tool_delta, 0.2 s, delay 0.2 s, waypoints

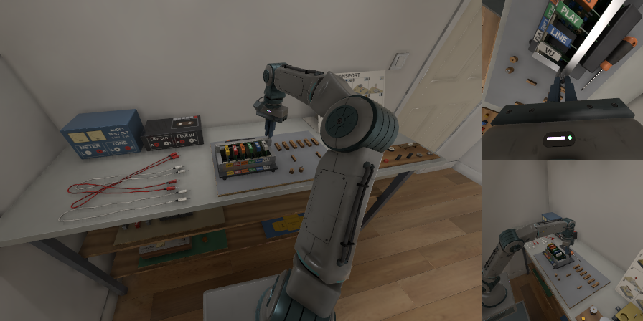R 116 377 620, -1 100 0, -78 0 63, 8. Base. Camera 504, 0 65 76, 100 0 0

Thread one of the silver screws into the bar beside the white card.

R500500505500500501492 B500500500
